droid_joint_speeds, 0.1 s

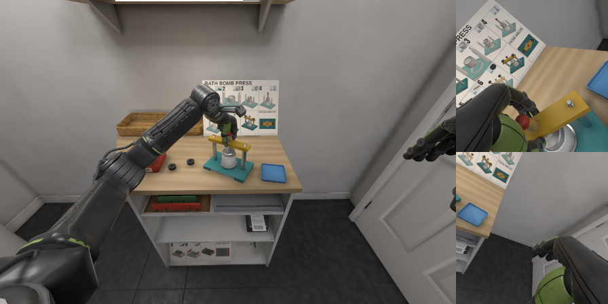R joints 119 61 -73 121 -88 101 -120, 390 -233 303, 0 0 -100, 100 0 0, 96, tips 15 -12 123, 21 106 124, 4 106 125, -13 107 122, -28 104 102. L joints 73 32 -48 81 53 -85 26, 627 190 140, 0 -3 -100, -99 17 0, 29, tips 15 -24 124, 24 -68 125, 6 -68 125, -10 -43 56, -22 -42 51. Torso joints 362. Camera 106 26 495, 76 24 -60, 30 -95 0

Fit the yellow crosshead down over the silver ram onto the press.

[0.00, 0.00, 0.00, 0.00, 0.00, 0.00, 0.00, 0.00, 0.000, 0.000, 0.000, 0.000, 0.000, 0.000, 0.000, 0.000, 0.000, 0.000, 0.000, 0.000, 0.000, 0.000, 0.000, 0.00, 0.00, 0.00, 0.00, 0.00, 0.00, 0.00, 0.65, -0.001, 0.025, 0.001, 0.000, -0.022, -0.001, -0.002, -0.022, 0.001, 0.000, 0.000, 0.000, 0.000, 0.000, 0.000, 0.000]
